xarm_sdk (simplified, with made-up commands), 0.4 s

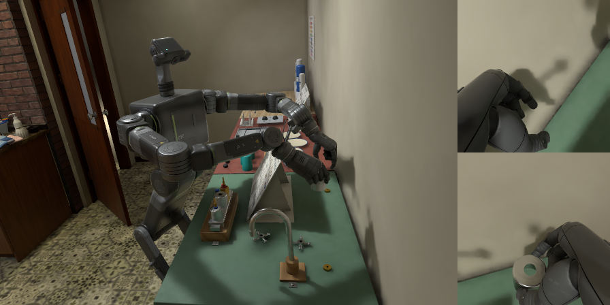R 629 16 245, 10 51 -85, 98 -19 0, 28, tips 15 17 124, 15 74 125, 6 45 63, -10 43 56, -22 42 50. L 585 213 203, 0 -1 -100, -100 -4 0, 21, tips 15 -22 124, 15 -72 125, 6 -43 75, -10 -40 66, -21 -39 60. Base. Camera 978 -911 747, -57 74 -36, 81 57 -11
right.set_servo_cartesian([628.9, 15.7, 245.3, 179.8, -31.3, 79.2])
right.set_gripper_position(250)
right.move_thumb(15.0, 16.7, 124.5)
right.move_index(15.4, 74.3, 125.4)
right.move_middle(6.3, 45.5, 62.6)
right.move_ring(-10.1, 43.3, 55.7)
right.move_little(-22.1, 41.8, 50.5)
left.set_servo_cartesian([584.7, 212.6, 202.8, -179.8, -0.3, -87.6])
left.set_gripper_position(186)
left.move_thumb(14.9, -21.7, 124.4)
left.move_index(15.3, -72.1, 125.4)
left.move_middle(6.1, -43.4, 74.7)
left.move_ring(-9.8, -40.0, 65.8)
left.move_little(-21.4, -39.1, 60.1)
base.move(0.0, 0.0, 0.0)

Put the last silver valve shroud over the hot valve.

right.set_servo_cartesian([553.4, 22.1, 300.3, 180.4, -31.3, 99.8])
right.set_gripper_position(116)
right.move_thumb(16.3, 34.9, 121.4)
right.move_index(17.3, 56.4, 121.4)
right.move_middle(6.3, 45.6, 62.6)
right.move_ring(-10.2, 43.5, 55.6)
right.move_little(-21.3, 41.0, 51.1)
left.set_servo_cartesian([584.7, 212.5, 202.8, -179.8, -0.3, -87.6])
left.set_gripper_position(187)
left.move_thumb(15.1, -21.6, 124.4)
left.move_index(15.2, -72.3, 125.5)
left.move_middle(6.1, -43.5, 75.1)
left.move_ring(-9.8, -40.0, 65.6)
left.move_little(-21.2, -39.1, 60.2)
